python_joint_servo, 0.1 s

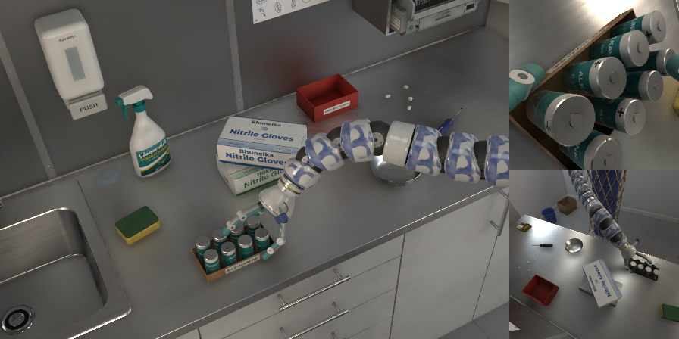R joints -27 23 -9 7 27 -22 7, 704 550 41, 0 71 -71, 86 35 36, 116, tips 0 -58 150, 65 38 147, -56 34 148. Torso joints 624. Camera -220 913 1184, 67 -29 -68, -45 -89 -7
arm.servo_j([-0.470, 0.394, -0.165, 0.116, 0.471, -0.377, 0.129])
arm.gripper.move(0.116)
arm.move_thumb(0.000, -0.058, 0.150)
arm.move_index(0.065, 0.038, 0.147)
arm.move_middle(-0.056, 0.034, 0.148)
torso.move(0.624)

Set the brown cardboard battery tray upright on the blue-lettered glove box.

arm.servo_j([-0.358, 0.333, -0.232, 0.198, 0.341, -0.438, 0.168])
arm.gripper.move(0.101)
arm.move_thumb(0.000, -0.051, 0.150)
arm.move_index(0.066, 0.038, 0.147)
arm.move_middle(-0.051, 0.029, 0.149)
